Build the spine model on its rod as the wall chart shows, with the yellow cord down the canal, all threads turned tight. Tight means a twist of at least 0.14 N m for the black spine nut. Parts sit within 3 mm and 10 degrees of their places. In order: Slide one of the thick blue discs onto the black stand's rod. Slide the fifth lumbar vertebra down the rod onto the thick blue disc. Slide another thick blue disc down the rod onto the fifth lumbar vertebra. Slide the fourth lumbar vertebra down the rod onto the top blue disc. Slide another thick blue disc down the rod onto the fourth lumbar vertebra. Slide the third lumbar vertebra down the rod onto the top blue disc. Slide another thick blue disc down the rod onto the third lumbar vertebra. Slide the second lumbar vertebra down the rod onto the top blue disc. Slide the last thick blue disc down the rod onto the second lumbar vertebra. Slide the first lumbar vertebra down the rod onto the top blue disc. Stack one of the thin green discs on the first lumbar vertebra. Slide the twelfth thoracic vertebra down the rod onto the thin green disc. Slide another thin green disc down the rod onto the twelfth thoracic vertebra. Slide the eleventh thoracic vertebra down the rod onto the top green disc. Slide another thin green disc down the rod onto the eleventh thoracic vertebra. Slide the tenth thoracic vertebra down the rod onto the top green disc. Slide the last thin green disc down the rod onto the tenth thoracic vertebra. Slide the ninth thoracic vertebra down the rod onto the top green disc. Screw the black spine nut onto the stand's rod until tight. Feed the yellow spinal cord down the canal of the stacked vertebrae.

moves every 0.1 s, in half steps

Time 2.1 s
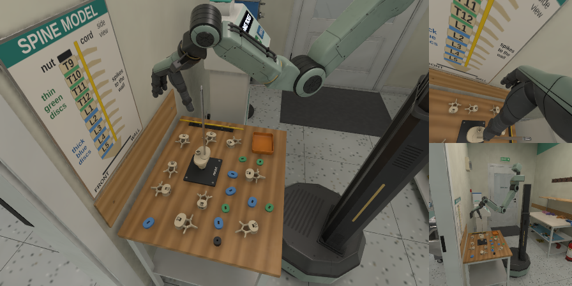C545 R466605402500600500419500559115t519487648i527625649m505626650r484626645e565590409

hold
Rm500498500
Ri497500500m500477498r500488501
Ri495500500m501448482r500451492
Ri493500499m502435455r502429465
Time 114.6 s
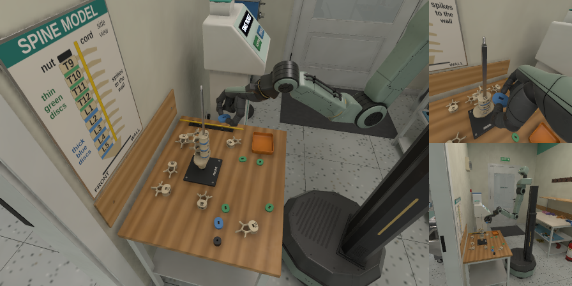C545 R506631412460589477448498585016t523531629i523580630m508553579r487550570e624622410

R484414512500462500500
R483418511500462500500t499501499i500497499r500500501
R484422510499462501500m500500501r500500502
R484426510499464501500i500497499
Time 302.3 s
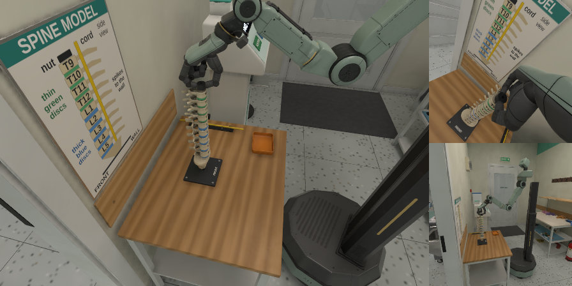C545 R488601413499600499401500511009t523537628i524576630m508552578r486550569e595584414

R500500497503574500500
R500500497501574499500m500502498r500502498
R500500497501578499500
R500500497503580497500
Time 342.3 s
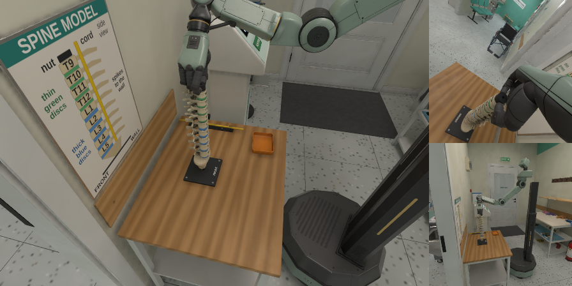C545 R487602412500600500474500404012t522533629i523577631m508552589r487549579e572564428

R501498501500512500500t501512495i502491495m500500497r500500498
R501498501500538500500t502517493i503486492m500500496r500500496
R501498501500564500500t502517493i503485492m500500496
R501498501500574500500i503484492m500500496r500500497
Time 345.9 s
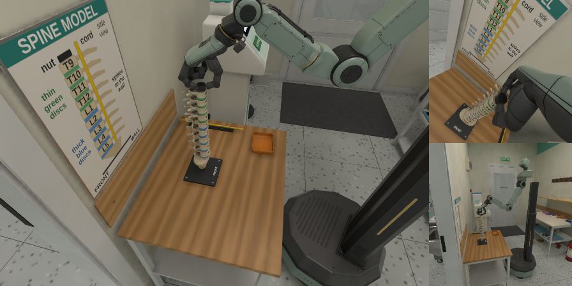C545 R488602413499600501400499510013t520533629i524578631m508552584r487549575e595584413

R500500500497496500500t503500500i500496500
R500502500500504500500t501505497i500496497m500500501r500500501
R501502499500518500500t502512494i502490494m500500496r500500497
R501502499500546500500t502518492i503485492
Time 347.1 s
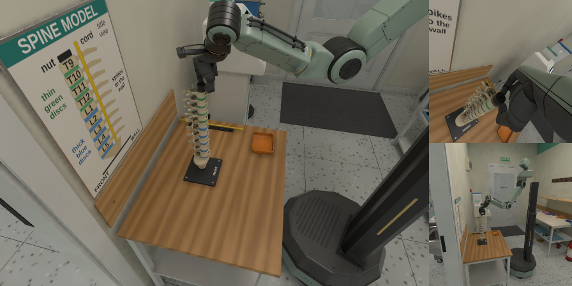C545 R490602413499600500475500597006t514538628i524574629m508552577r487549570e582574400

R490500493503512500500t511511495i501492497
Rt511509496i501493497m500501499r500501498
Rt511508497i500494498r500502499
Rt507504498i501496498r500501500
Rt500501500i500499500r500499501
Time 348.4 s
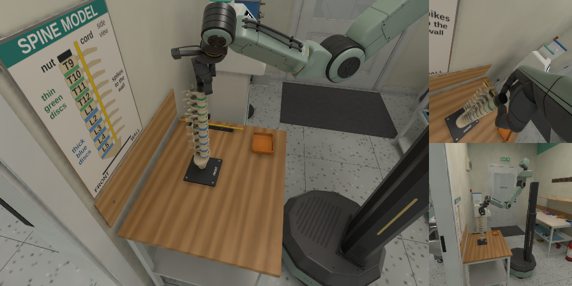C545 R488602412499600501477499597014t514533628i523578629m508554576r487550569e580572399

R507460510500500503500t508502500i500499501m500499514r500499511
R523466533497498511500t508501500i500500501
R541488555498498518500t506500500i499502501r500499509
R552522563498504518500t502502501i500499501
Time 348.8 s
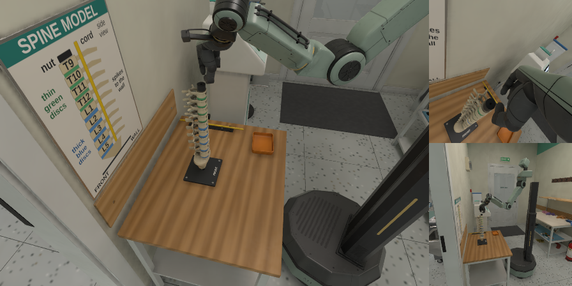C545 R493595418491600500476498597012t522534628i523578630m508552589r487549579e586577403

R555552563498510513500t501505499i501495499m500500499r500500499
R550570558500514508500t501500500i500500501m499500500r499500500
R546578550500514506500t500501500i500499500r500500501
R544582549500516506500t500504499i500496499m500500499r500500499
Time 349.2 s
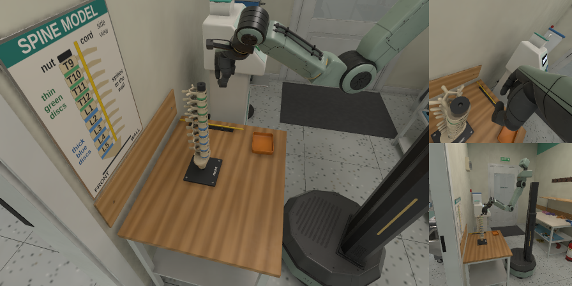C545 R504609431483599499485498599010t523536628i524577631m508552589r486548579e601588409

R543582548500516506500t500499500i500499500m500500499r500500499
R541582546501516504500t500499500m500500501r500500501
R541582546500516503500t500498501r500500501
R540584545500516503500
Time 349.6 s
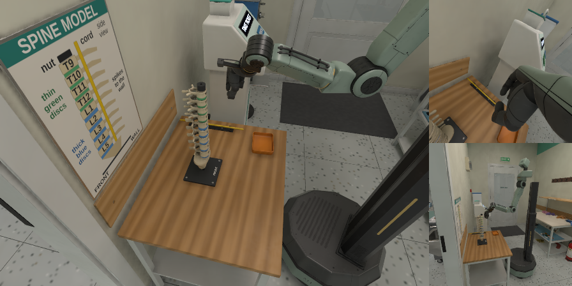C545 R513628442480598501497498600009t522536628i524576630m508552589r486548580e613593412

R539584543500518503500
R540582542500518503500
R542582543500516503500
R542582543500516503500
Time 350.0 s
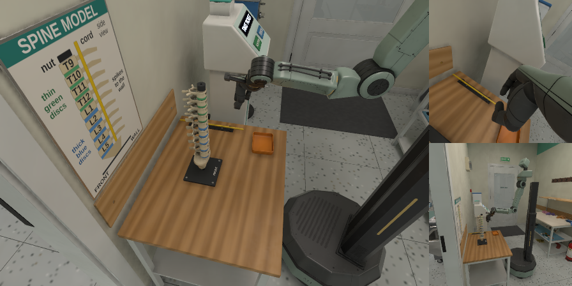C545 R522647452478597504511499599008t522537629i524576630m508552590r486548580e621596415

R542584543500518503500
R539582543501516504500
R540580542501516504500
R539576540500516503500
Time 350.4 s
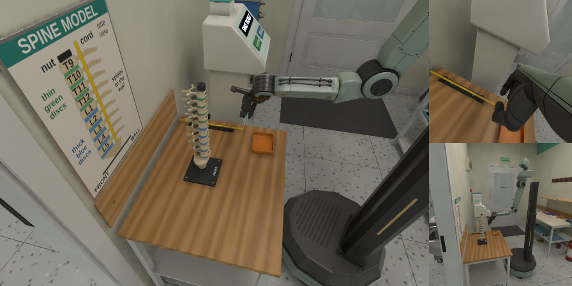C545 R531665462476597506524499597008t522537629i524576630m508552590r486548580e625597416

R533566535500514503500
R525550526501510501500
R517532517500506500500
R507514507500504500500
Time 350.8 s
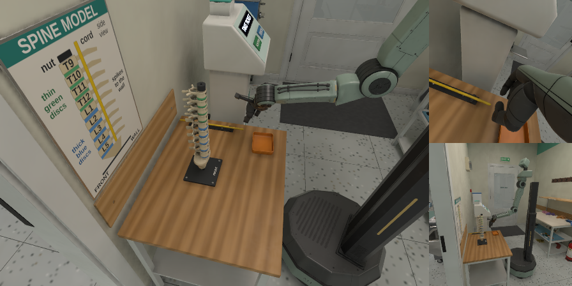C545 R536677468475597508531500595008t522537629i524576630m508552590r486548580e626597418

hold
hold
hold
R500502500
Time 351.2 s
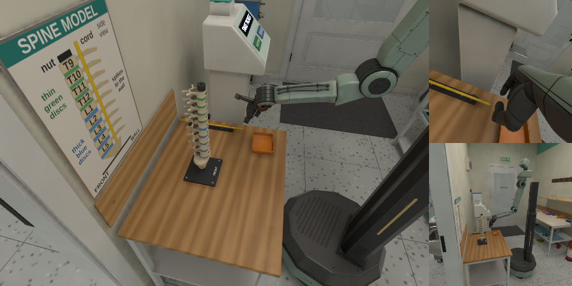C545 R537678468475597508532500595008t522537629i524576630m508552590r486548580e625597418

R500512500e501514499
R500528500e503532500
R500542500e501542499
R500548500e500542500
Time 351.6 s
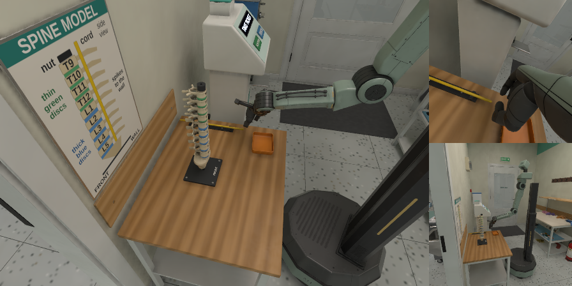C545 R537685468475597508532500595008t522537629i524576630m508552590r486548580e625603418

R500546500e500542500
R500538500e503542500
R500522500e504530499
hold
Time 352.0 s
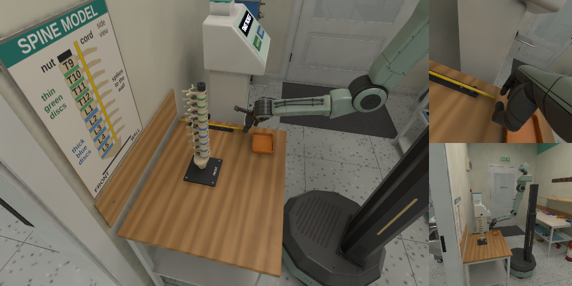C545 R537692468475597508532500595008t522537629i524576630m508552590r486548580e625611418

hold
hold
hold
R491512517
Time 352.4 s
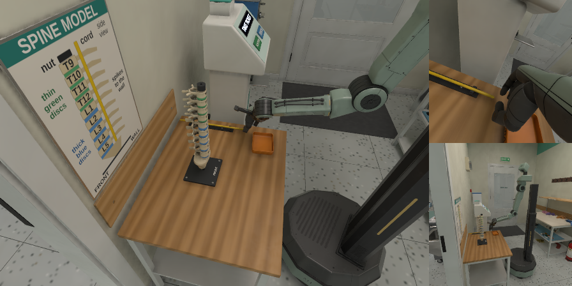C545 R536692469475597508532500595008t522537629i524576630m508552590r486548580e625611418

R482526534
R482538534
R487546524
R494540514
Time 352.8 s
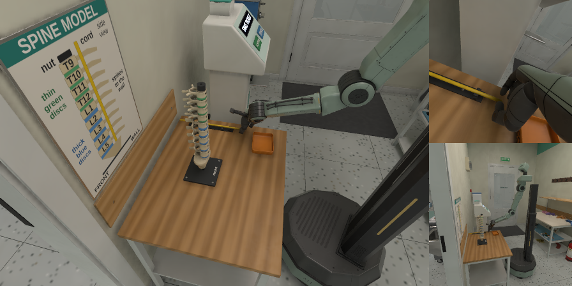C545 R533701475476597508532500595008t522537629i524576630m508552590r486548580e617609421

R500530503
R501516499
hold
R500500500
Rt500502500i500498500
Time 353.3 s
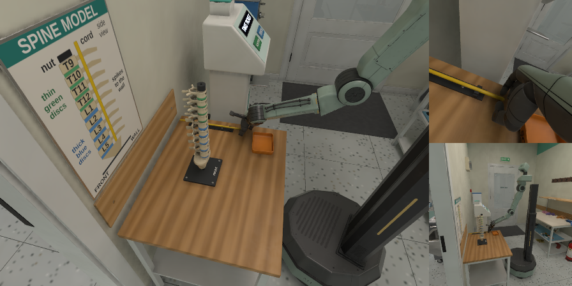C545 R533704475475597508532500595008t522537629i524576630m508552590r486548580e614608422

Rt500506500i501495500
Rt500505500
Ri501495500
Rt500502500i500495500
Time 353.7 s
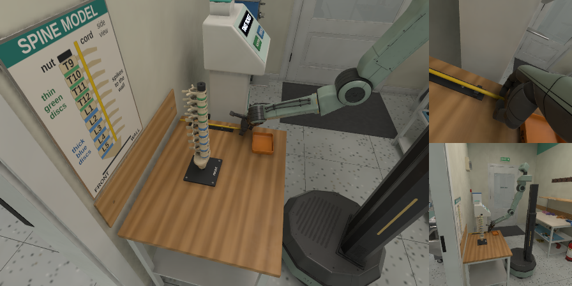C545 R533704475475597508532500595001t522542629i525571631m508552590r486548580e614608422

Ri500495500
Rt500503500i500495500
Rt500502498i500497498m500500499
Rt501511494i502490494m500500497r500500497
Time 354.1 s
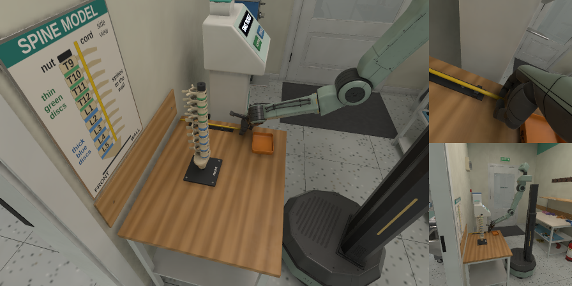C545 R533704475475597508532500595000t522543629i525567631m508552589r486548579e614608422

Rt503518489i504483488m500500496r500500496
Rt503520488i504482488m500500496
Rt503520489i504481489m500500496r500500497
Rm500500496r500500497
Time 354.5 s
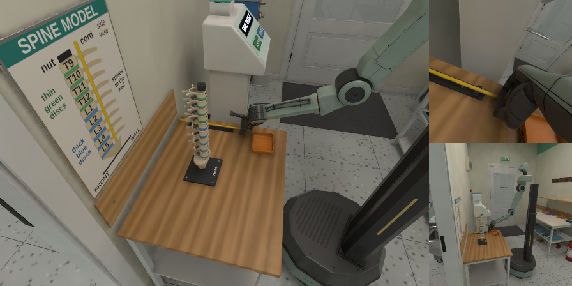C545 R533704475475597508532500595000t523545627i525566629m508552584r486549575e614608422

Rm500500496r500500497
Ri504481488m500500496r500501497
R500498500m500500496r500501497
R500490500
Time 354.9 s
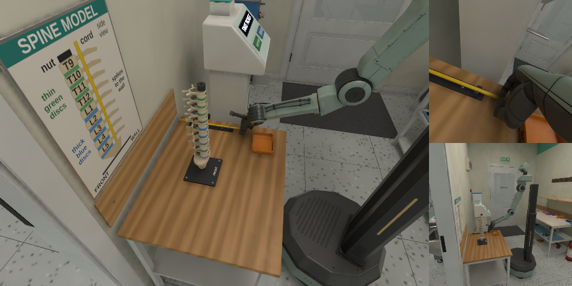C545 R533704475475597508532500595000t523545628i525565630m508553579r486549571e614608422

R500480500m500500497r500501497
R500468500
R501460499m500501498r500501498
R501446499
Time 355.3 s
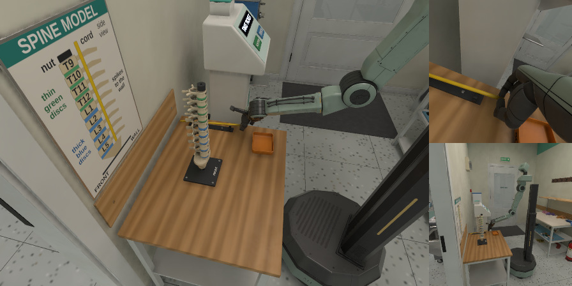C545 R533696475475597508532500595000t523545628i525565630m508553576r486550568e618609421

R500436500m500501499r500501499
R500444500
R499458501
R499478501
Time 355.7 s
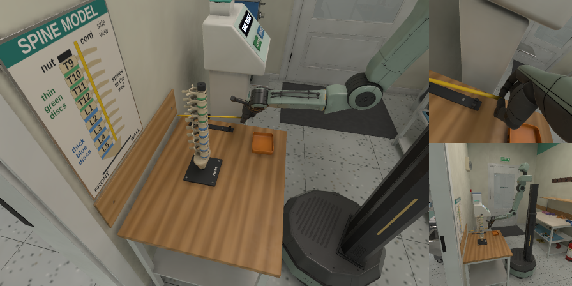C545 R533684475475597508532500595000t522545628i525565630m508554576r486551568e622610420

hold
R500500500
hold
R500498500
R500490500e501490499
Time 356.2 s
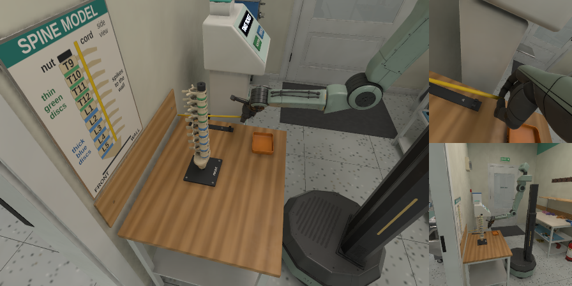C545 R533684475475597508532500595000t522545628i525565630m508554576r486551568e622610420

R500474500e501474499
R500460500e501462499
R500452500e503460500
R500452500e503460500
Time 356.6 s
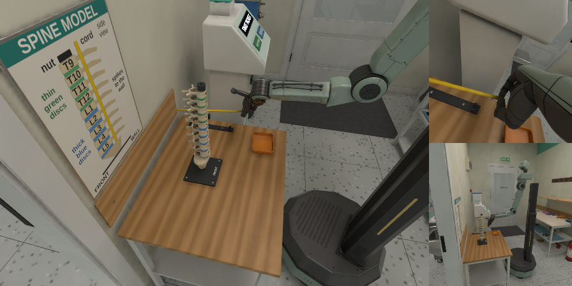C545 R533674475475597508532500595000t522545628i525565630m508554576r486551568e623603420

R500460500e500460500
R500476500e497462500
Re499480501
R500498500
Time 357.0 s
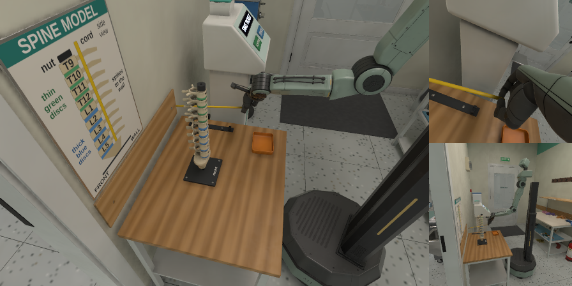C545 R533670475476597508532500595000t522545628i525565630m508554576r486551568e622596420

hold
hold
hold
R503482503499492496500
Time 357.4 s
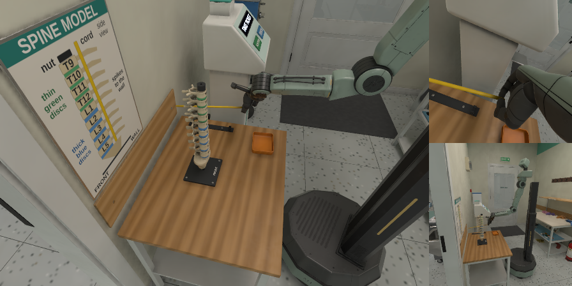C545 R533669475476597508531500595000t522545628i525565630m508554576r486551568e622596420

R504464504499484490500
R507448504499476484500
R510438507499472479500
R508434509500470477500
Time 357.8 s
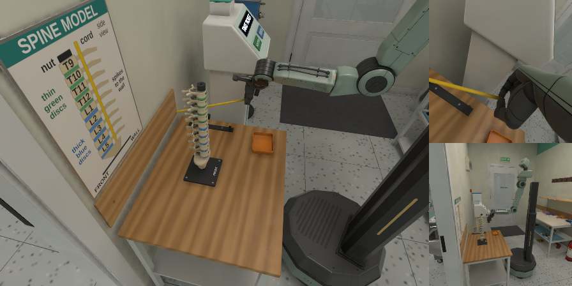C545 R535657476488599504512498599000t522545628i525565630m508554576r486551568e625597420

R506434506500470477500
R506434506502470479500
R506432506503470480500
R506434506505470479500
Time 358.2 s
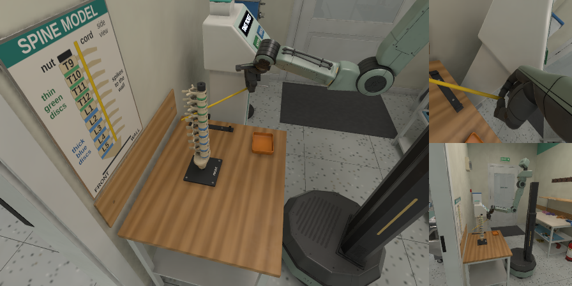C545 R537642478503600505488496599000t522545628i525565630m508554576r486551568e625597420

R504434504505470479500
R504434502506470480500
R503434500509468480500
R501434499509468480500
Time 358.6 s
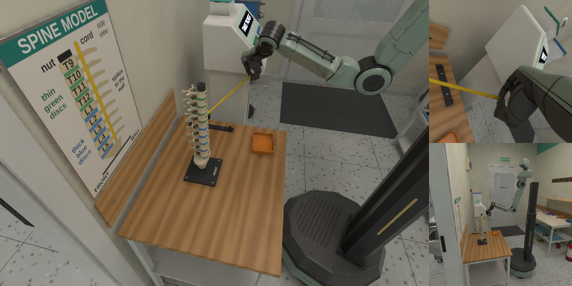C545 R539627478517598513463494593000t522545628i525565630m508554576r486551568e624597421

R500432497509470483500
R500432494510468485500
R497434491510468485500t505520489i504482488
R496434487512468486500
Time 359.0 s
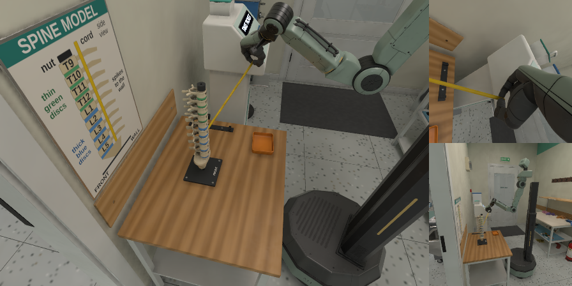C545 R538612477523594526441492580000t522545628i525565630m508554576r486551568e622596421

R493434484510468487500
R492434480512466489500
R489434477511466492500
R488434476511466492500
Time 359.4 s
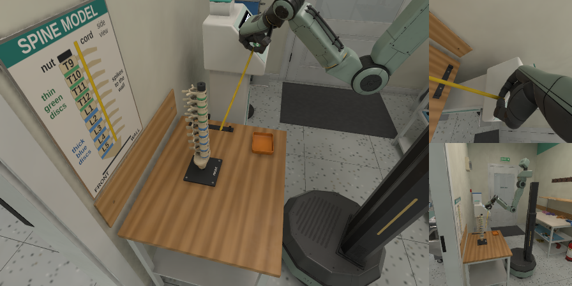C545 R536596473521589541421491561000t522545628i525565630m508554576r486551568e620596420

R485434476510466493500
R482434473510466493500
R482434470511466495500
R482434470511466497500
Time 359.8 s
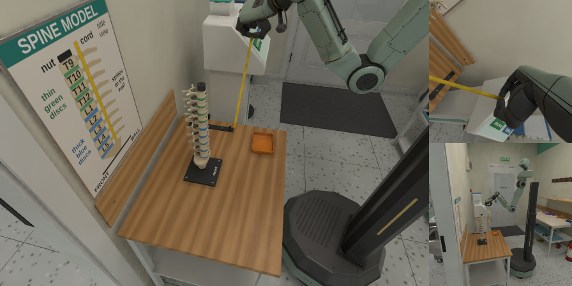C545 R532581467512584553407490536000t522545628i525565630m508554576r486551568e615594419

R484434469511466497500
R484434469511466497500
R481434468511466497500
R478436468513466499500
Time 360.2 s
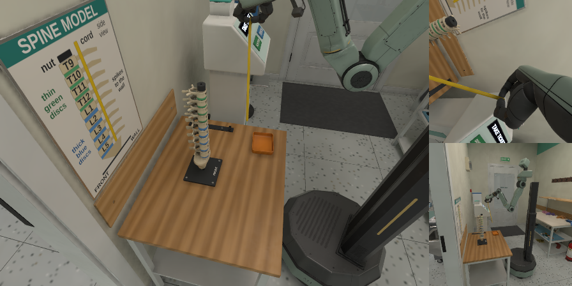C545 R527566461498578563401490509000t522545628i525565630m508554576r486551568e609592419

R478434468513466502500
R479434470513466502500
R478436468513466502500
R477436467511466503500
